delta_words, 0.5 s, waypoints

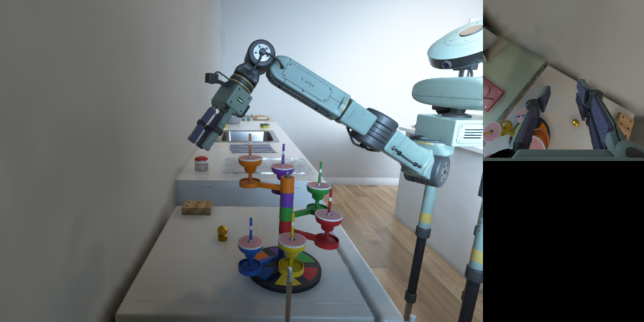R -89 129 702, -54 78 -31, -51 -1 86, 46. Base. Camera 1292, 0 25 97, 100 0 0

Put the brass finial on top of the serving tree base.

R right 7 down 100 away 61 tipaway 1 ccw 15 tipright 2 B500500500
